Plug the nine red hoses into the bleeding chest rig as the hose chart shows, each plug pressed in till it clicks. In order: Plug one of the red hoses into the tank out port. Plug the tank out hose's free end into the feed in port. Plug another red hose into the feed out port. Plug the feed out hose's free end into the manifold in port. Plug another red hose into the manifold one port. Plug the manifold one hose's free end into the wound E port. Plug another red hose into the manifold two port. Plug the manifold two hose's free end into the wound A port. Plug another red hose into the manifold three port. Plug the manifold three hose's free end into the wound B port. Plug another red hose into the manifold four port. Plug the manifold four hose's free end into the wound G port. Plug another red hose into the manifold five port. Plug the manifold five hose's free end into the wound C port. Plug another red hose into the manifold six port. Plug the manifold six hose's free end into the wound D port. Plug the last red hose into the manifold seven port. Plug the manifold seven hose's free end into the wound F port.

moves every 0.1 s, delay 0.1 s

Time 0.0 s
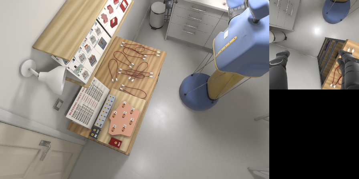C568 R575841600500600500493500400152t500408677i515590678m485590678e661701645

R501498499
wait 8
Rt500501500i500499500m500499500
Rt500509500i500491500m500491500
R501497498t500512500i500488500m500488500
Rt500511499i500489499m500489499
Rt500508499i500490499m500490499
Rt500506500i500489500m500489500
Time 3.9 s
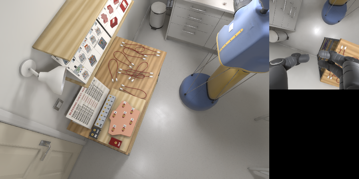C568 R576816600500600500493500400024t500476658i515522659m485522659e662678645

R501478498e499483501
R501480499e498484502
R501479499e499482502
R501479499e499482502
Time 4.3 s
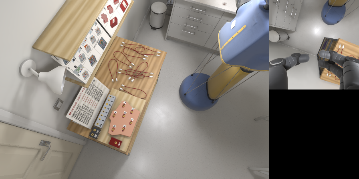C568 R576808599500600500493500400025t500475658i515523660m485523660e662669644

R501478498e499482502
R501478498e499482502
R501478499e499482501
R502479499e499483501
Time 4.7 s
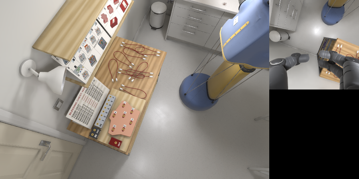C568 R575798599500600500493500400025t500475658i515523660m485523660e662660645

R501482498e498484502
R501487498e496488503
R501493499
hold
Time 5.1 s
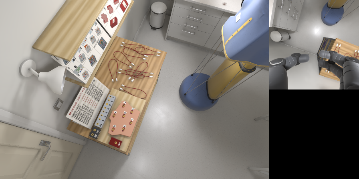C568 R576791599500600500493500400025t500475658i515523660m485523660e662652645

hold
hold
hold
hold
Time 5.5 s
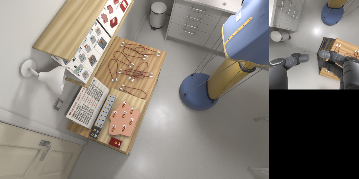C568 R575791600500600500493500400025t500475658i515523660m485523660e662652645

B501502500
B502506499
B504512497
B506517496
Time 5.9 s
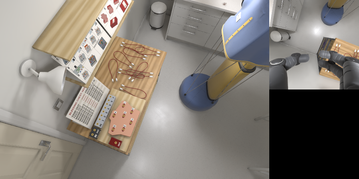C568 R575791599500600500493500400025t500475658i515523660m485523660e661652644

B508523494
B510528493
B512533493
B514538492
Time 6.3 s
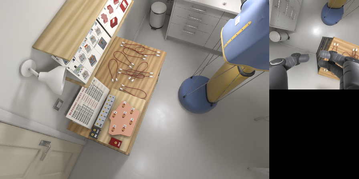C568 R573791590500600500491500400025t500475658i515523660m485523660e659651635

B516543490
B517547489
B519551488
B520555487
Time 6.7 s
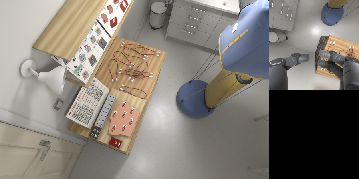C568 R567791576500600500488500401025t500475658i515523660m485523660e656652619

B521558487
B522561486
B524564485
B525566485
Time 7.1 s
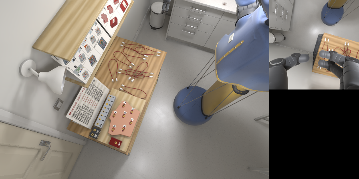C568 R560791558500600500484500401025t500475658i515523660m485523660e650652598

B525567485
B524567485
B525568484
B526569484
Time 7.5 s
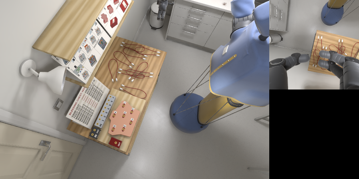C568 R550791537500600500479500402025t500475658i515523660m485523660e643652573

B526569484
B525567485
B524566485
B523565485
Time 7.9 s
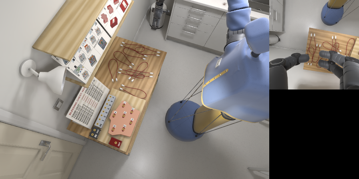C568 R539791517500600500474500403025t500475658i515523660m485523660e634652548

B523562486
B522558487
B521557487
B519553487
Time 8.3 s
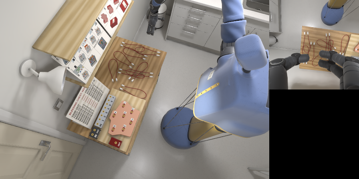C568 R529791499500600500470500405025t500475658i515523660m485523660e625652526

B518549488
B517546490
B515541491
B513536492
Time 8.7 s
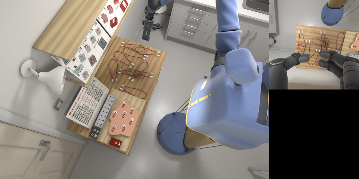C568 R520791485500600500467500406025t500475658i515523660m485523660e617652508

B511531493
B509525494
B507520495
B505515496
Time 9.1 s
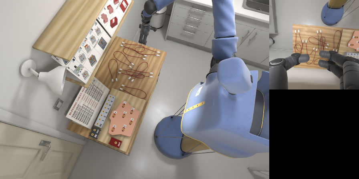C568 R515791477500600500465500406025t500475658i515523660m485523660e611652497

B504509498
hold
hold
hold
